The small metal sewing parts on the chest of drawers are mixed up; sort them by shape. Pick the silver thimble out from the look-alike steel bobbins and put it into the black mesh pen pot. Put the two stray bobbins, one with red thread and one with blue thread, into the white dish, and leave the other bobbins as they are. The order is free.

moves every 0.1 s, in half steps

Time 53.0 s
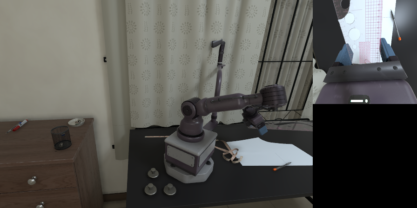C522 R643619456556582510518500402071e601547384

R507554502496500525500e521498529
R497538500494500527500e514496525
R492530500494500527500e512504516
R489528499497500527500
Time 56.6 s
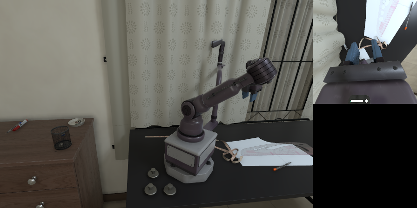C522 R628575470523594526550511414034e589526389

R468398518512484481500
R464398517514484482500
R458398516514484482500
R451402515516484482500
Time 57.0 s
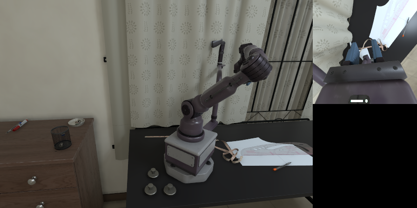C522 R619553473531587538561512422034e581523385

R443408517515482484500
R435412518515480484500
R425422519515478487500
R415432520513476488500
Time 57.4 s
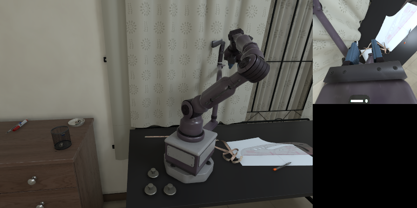C522 R606537476534580550572512432034e578523382

R405450524510472491500
R398468525509470492500
R393486524507470493500
R390496524504470496500
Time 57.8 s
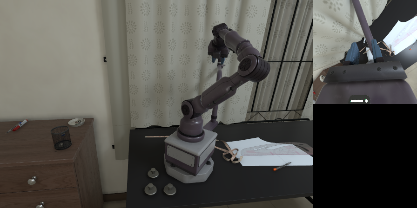C522 R582529482526573563587510451034e578523382

R391508523502468496500
R390516521500468497500
R390524518499470499500
R392530514497470497500
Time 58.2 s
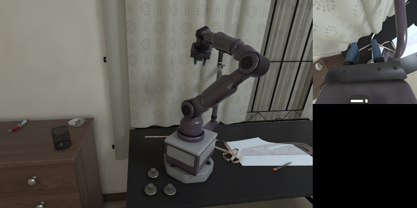C522 R559533486514573567596508472034e580521386

R393534510497470497500
R392536509497470497500
R392538506499470499500
R392538503499470499500
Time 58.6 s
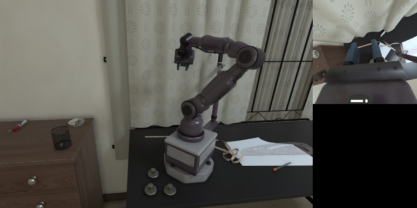C522 R536541487501574568600505493034e580517393

R394538499497470497500
R394540499497470497500
R394540496499468499500
R393540495500468500500
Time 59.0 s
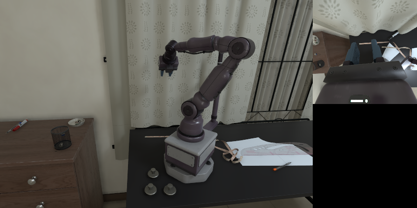C522 R513549486488575565599502516034e576510403

R394540493500470500500
R393540492500470500500
R394540490500470500500
R394540490499470501500
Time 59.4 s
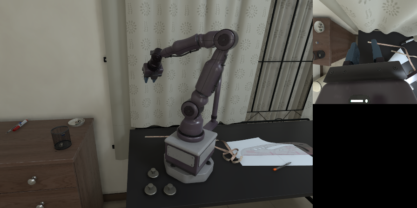C522 R491558484475575561593502536034e566503413

R394542490499470501500
R394542490500470503500
R394542493501470504500
R394542496501472504500
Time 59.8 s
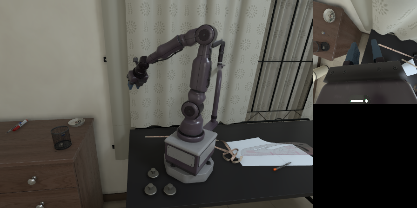C522 R469567482461575554583503555034e550499423

R395544498501472504500
R397546499503472506500
R397546502504472507500
R397546502505472506500
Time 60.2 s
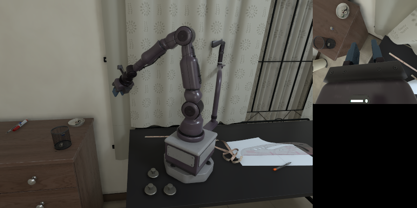C522 R449575481450573547572504569034e532500432

R398548503505472506500
R404546504504474507500
R423536505504480507500
R445526504504486507500
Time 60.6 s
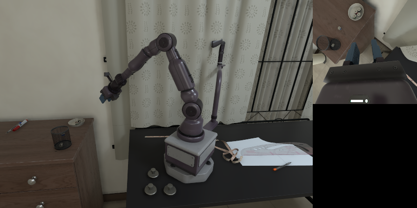C522 R429586481439569539557505582034e514506437

R459524502503488503500e440526460
R462520502503488503500e439530447
R456516502504488504500
R435528500507482507500
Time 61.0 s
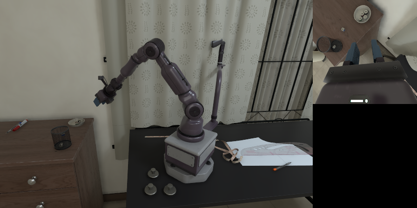C522 R419590481434566534549505587034e501512429

R414544497507474510500
R403552491507470510500
R404552487507468510500
R408554478508468512500
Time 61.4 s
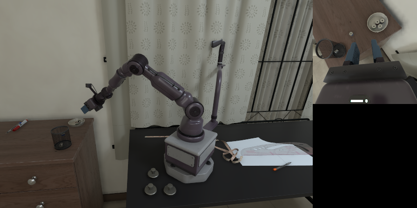C522 R399601478423560521529503596034e485527427

R414554473506468513500
R418552469505468512500
R424550466504468510500
R439542466502474509500
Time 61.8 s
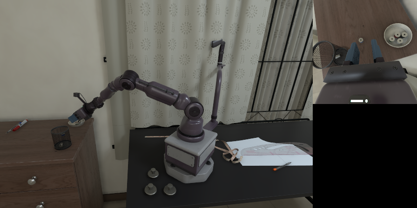C522 R382612471415553504505501600034e475544430

R456532469502480509500
R473520479501486507500
R486512491500492503500
R494504497
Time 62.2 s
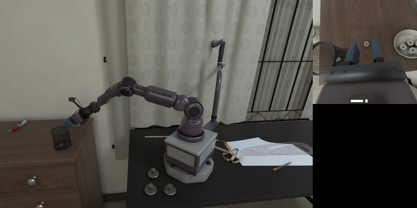C522 R377616467413550497497500600034e472552432

hold
hold
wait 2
R490514501
R477528499
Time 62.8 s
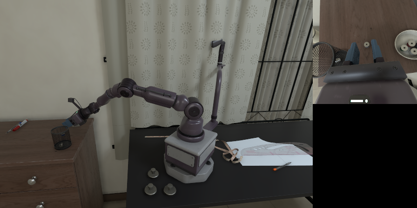C522 R376618467414550497497500600034e472554432

R467542500
R462546499
R467542500
R475532499
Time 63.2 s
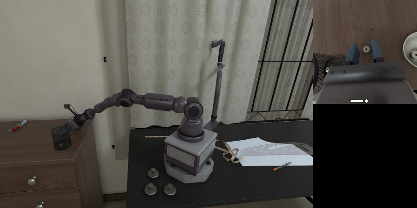C522 R369627466414550497497500600034e470567436

R480524502
R484518501
hold
R497502500
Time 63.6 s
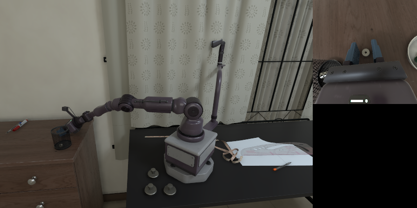C522 R366630466414550497497500600034e470574439

hold
hold
hold
R500500500500500500478
hold
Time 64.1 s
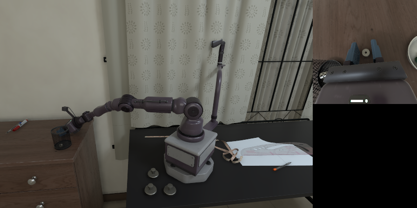C522 R366630466414550497497500600022e470574439

hold
hold
R501490501
R501470504
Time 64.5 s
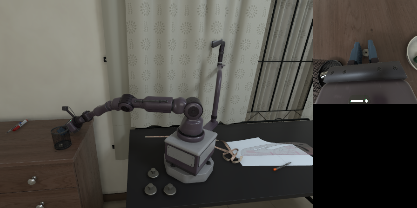C522 R366628467413550497497500600019e470574439

R505458514500506503504
R508458530501516507500
R513466547502526509500
R517472557504532510500
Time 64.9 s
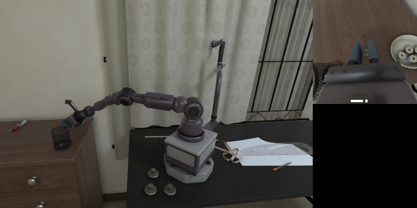C522 R368621473412546507507500600019e470565437

R521478565504534513500
R522482566504534513500
R521482565504532513500
R517482557502530511500
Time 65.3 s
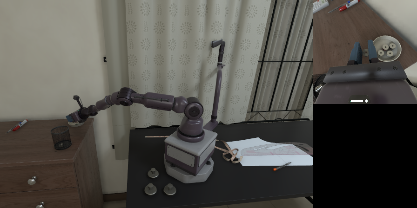C522 R373616488413537532534499594019e470564434

R516486550501524510500
R512488537
R510492526
hold
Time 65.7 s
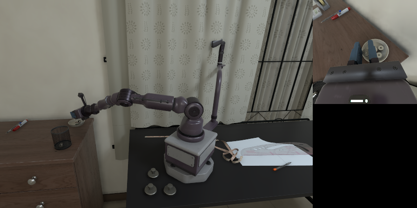C522 R375614495414534538541500591019e470565434

hold
hold
R500500500
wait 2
R490510504
R480520510
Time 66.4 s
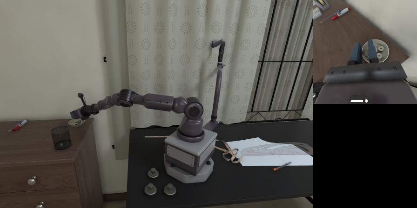C522 R373615495414534538541500591019e470566435

R472532514
R472538514
R480538510
R488532505
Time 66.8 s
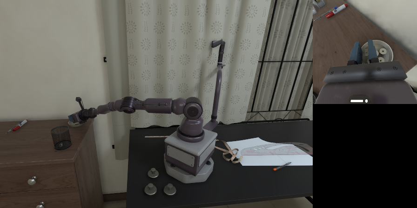C522 R369623498414534538541500591019e471578444

R491524502
R494518503
R497510503
R500504500500500500510
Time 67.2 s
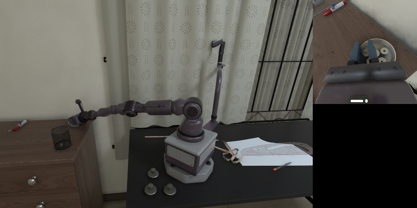C522 R368626498414534538541500591020e473585448

R500500500500500500507
hold
hold
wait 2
R501484499
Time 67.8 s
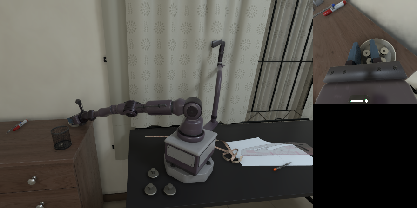C522 R368626498414534538541500591026e473585448

R506466497499500499540
R517452495498500491540
R533454489494500484540
R549460477490500477540
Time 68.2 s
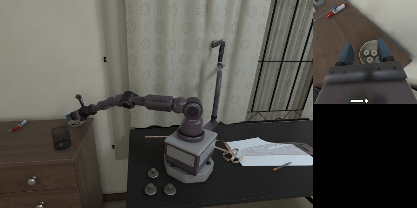C522 R371617498416540538541500591069e471568443

R562468471487498471525
R567472469486498470500
R564470469487498471500
R562468471487498471500e572420583
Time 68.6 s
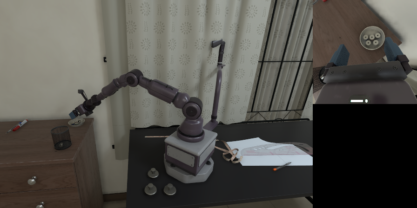C522 R383612492425557533540500591094e480544450

R565464471487496471500e574438576
R564468472489496473500
R556470476490496477500
R543478482492498485500
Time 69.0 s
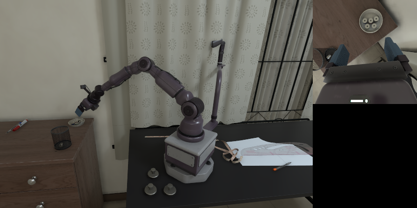C522 R396605486437573527538499592094e493532462

R532484490496500493500
R519492497
hold
hold
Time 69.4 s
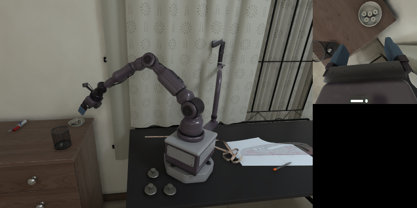C522 R402602484440576524538500593094e496528462

hold
hold
hold
hold
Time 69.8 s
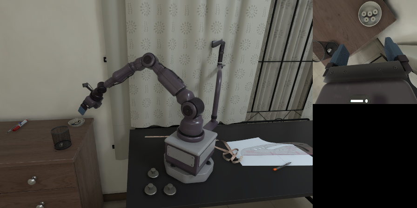C522 R402602484440576524538500593094e496529462

hold
hold
hold
hold
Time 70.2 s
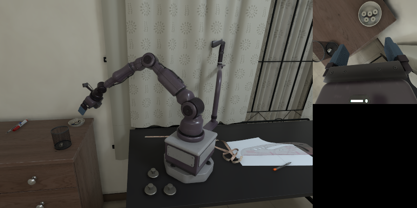C522 R402602484440577524538500593094e496529462

done
